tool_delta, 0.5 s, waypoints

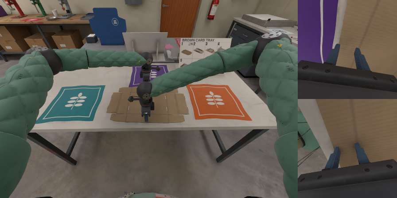R -15 575 416, 0 100 0, 0 0 100, 40. L -17 555 685, 0 100 -7, 0 -7 -100, 40. Base. Head 0 45. Camera 590, 0 71 70, 100 0 0

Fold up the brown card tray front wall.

R501498497500500500500 L501498502 B500500500 E500499
